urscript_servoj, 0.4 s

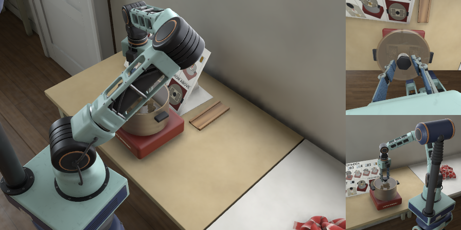R joints 39 50 78 112 -55 69 -122, 449 125 251, -1 -2 -100, 7 -100 2, 54. Torso joints 447. Base. Camera -314 -543 1160, 56 39 -73, 58 -82 0
servoj([0.6727, 0.8766, 1.3688, 1.9555, -0.9554, 1.1978, -2.1274])
rq_move(156)
set_torso([0.447])
set_base([0.000, 0.000, 0.0000])

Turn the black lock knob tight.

servoj([0.6853, 0.8686, 1.3707, 1.9648, -0.9448, 1.1816, -2.1199])
rq_move(247)
